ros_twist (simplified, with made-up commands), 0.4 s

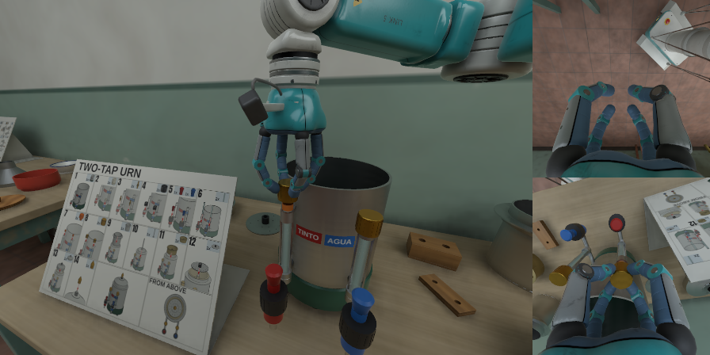R 369 -212 283, 0 0 -100, 95 -30 0, 23, tips 0 -19 123, 20 0 122, 0 17 123, -17 0 123. L 354 353 332, 0 -1 -100, -10 -100 1, 30, tips 0 22 123, 22 0 123, 0 -22 123, -22 0 123. Base. Camera 156 -47 394, 80 -48 -35, -51 -86 0

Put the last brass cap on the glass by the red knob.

right_twist: {linear: {x: -0.001, y: -0.001, z: -0.025}, angular: {x: 0.00, y: 0.00, z: 0.00}}
right_gripper: {position: 0.008}
right_thumb: {thumb_x: 0.000, thumb_y: 0.000, thumb_z: 0.000}
right_index: {index_x: 0.000, index_y: -0.002, index_z: 0.000}
right_middle: {middle_x: 0.000, middle_y: 0.000, middle_z: 0.000}
right_ring: {ring_x: 0.000, ring_y: 0.000, ring_z: 0.000}
left_twist: {linear: {x: 0.000, y: 0.000, z: 0.000}, angular: {x: 0.00, y: 0.00, z: 0.00}}
left_gripper: {position: 0.030}
left_thumb: {thumb_x: 0.000, thumb_y: 0.000, thumb_z: 0.000}
left_index: {index_x: 0.000, index_y: 0.000, index_z: 0.000}
left_middle: {middle_x: 0.000, middle_y: 0.000, middle_z: 0.000}
left_ring: {ring_x: 0.000, ring_y: 0.000, ring_z: 0.000}
cmd_vel: {linear: {x: 0.000, y: 0.000}, angular: {z: 0.000}}
